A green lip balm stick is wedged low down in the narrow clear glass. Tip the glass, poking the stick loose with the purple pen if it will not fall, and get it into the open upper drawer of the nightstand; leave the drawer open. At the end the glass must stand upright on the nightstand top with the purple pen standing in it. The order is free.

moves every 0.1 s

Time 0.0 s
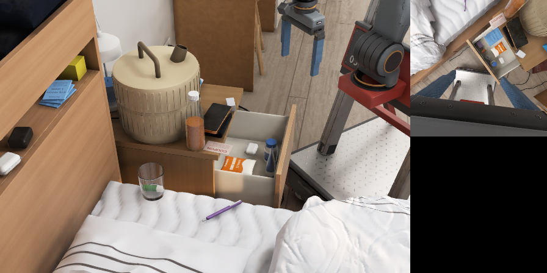C537 R564699607499600500449500586128e655611659

R500500500500500500488
R497502498501501501500
R492506494502502503500
R482512488503504505500
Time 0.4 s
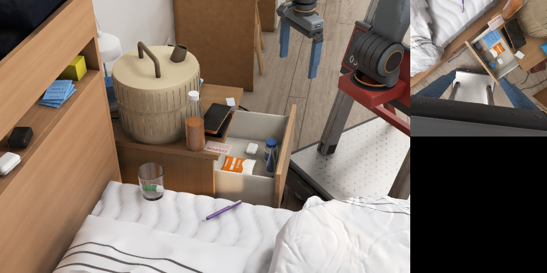C537 R562701605497600502451497587122e654611658

R472517481504506508500
R464523473504508511500
R460526468504509514500
R458527467503510515500
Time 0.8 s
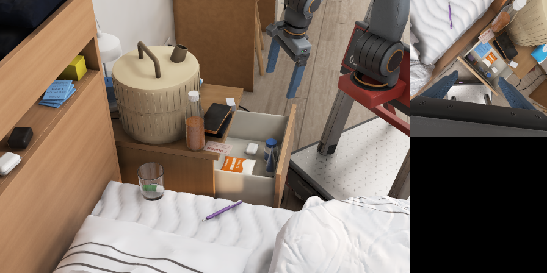C537 R547710594482598510463484591116e641609651

R456528467501510516500
R456528468500509516500
R456528468499509517500
R456528467499508517500
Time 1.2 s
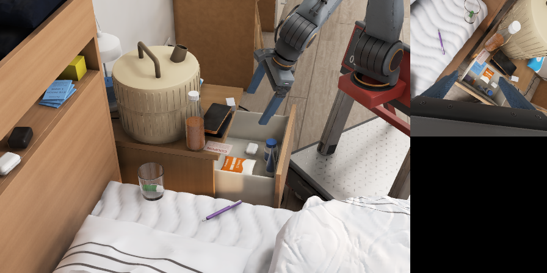C537 R529722581463592515480477595116e626610638

R456528467498506517500
R456529466496505517500
R458527465494504517500
R458528465493502516500
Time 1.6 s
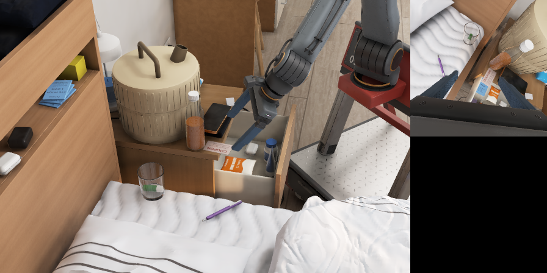C537 R511734567444582514493478597116e612615622

R458528467493501515500
R456529470492501514500
R454531474491501512500
R452531481491500510500
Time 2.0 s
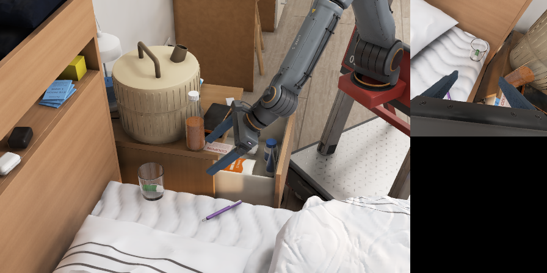C537 R495745556432573508497487599116e599624609

R451531488492500509500
R451529495492500509500
R454526500493500508500
R463520504495500507500
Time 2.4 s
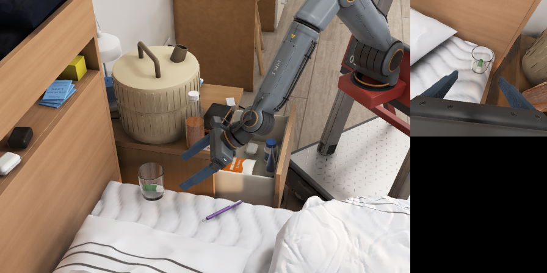C537 R474758554423564501499497600116e585635602

R475514504496500505500
R486506503
R494502502
hold
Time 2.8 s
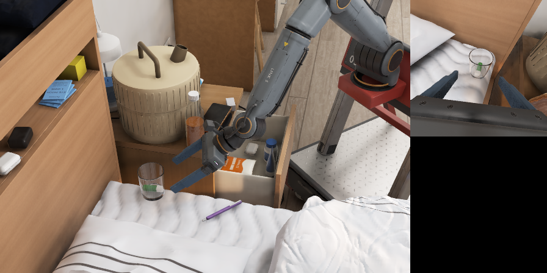C537 R469761555421562499499500600116e580639601

hold
hold
R496502500
R491505500
R484510500
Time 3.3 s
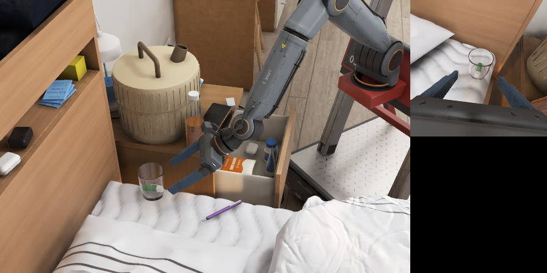C537 R467762555421562499499500600116e578641600

R478512499
R474517499
R472517499
R475517500
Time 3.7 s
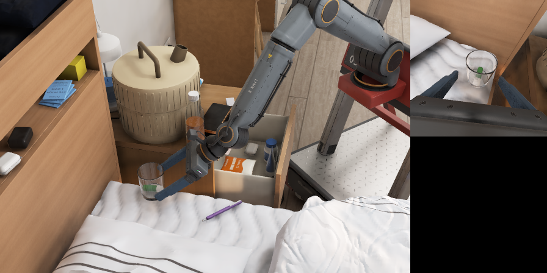C537 R455769555421562499499500600116e571648599

R479515500
R485512500
R489511499
R493507499
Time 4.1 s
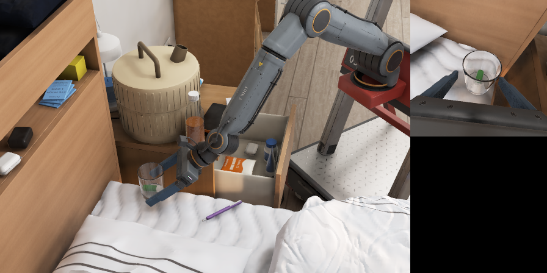C537 R449774555421562499499500600116e566655598

R495505500
hold
R499500500
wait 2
R500500500500500500460
R500500500500500500460
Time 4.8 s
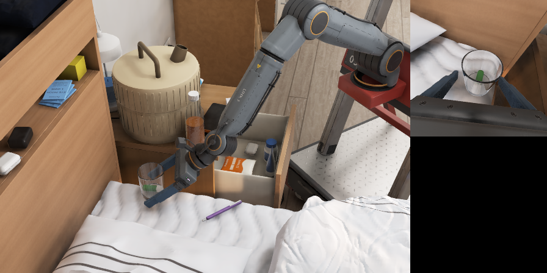C537 R448775555421562499499500600116e565656597

R500500500500500500460
hold
R500500500500500500460
R500500500500500500460
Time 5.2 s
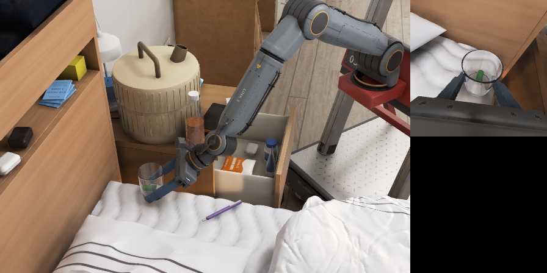C537 R448775555421562499499500600076e565656597

R500499500500500500460
R501499500500500500460
R501500500500500500460
R500500500500500500490
R500500500500500500490
R500500500500500500490
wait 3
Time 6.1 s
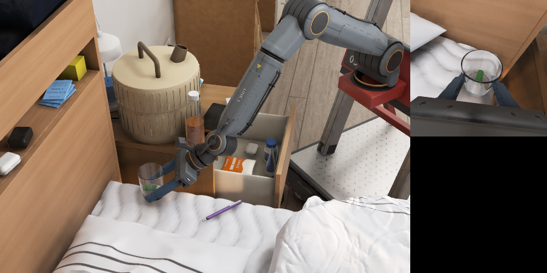C537 R448775555421562499499500600073e565656597

hold
R500498500
R501492500e501493501
R501482501e503485502
R501473500e505479503
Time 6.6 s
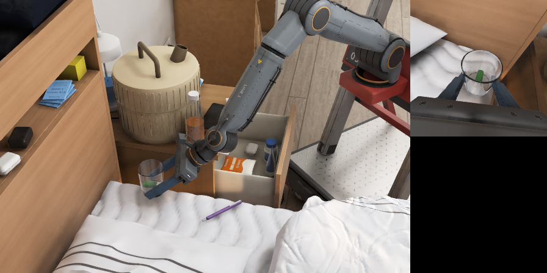C537 R449770555421562499499500600073e566653598

R501472500e505478503
R500473500e505479503
R500477500e503482502
R499479500e503483501
